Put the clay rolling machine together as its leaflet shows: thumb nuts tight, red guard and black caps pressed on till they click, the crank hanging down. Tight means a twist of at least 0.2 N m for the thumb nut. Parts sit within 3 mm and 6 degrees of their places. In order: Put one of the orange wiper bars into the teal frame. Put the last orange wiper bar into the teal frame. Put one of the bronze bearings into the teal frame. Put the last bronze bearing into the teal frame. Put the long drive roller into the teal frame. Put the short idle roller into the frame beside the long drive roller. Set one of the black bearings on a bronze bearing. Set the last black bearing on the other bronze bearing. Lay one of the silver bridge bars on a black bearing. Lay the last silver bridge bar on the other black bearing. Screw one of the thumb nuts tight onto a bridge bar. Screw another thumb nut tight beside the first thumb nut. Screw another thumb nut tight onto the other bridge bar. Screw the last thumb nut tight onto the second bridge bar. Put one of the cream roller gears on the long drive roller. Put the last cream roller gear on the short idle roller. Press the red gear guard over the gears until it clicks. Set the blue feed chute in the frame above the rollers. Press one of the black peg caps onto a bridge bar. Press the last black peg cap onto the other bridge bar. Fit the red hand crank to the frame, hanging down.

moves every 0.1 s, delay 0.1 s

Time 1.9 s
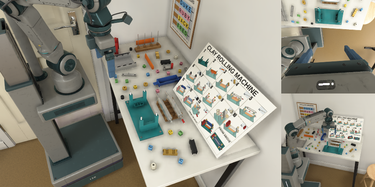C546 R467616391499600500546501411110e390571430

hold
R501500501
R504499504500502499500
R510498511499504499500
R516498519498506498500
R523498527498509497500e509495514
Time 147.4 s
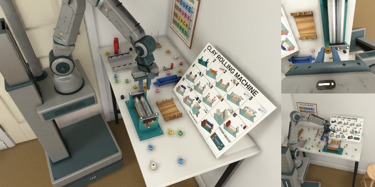C546 R501675424499600500403499476024e438574468

R500501500500556500500
R500501500500556500500
R500501500500556500500e512510521
R500501500500556500500
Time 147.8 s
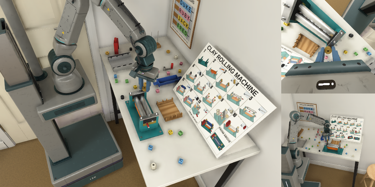C546 R501675424499600500417499556024e441577474

R500501500500556500500
R500501500500554501500
R500501500500547501500
R500501501500536500500
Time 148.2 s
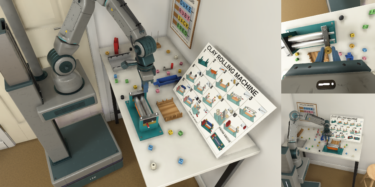C546 R501675424499600500485500599024e447582484

R500501501500520500500
R500501500500507500500
hold
hold
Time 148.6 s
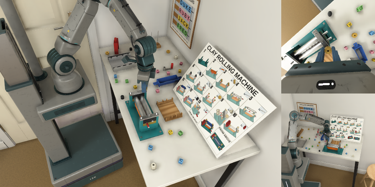C546 R501675424499600500519500598024e450585487

R500501500500484500514
R500501500500466500509
R500500500500454500500
R500499500500447500500
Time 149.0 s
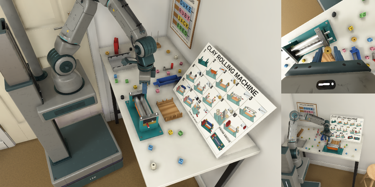C546 R501675424499600500496500600034e448583485

R500499500500445500500
R500500499500444500500
R500500500500444500500
R500500500500444500500
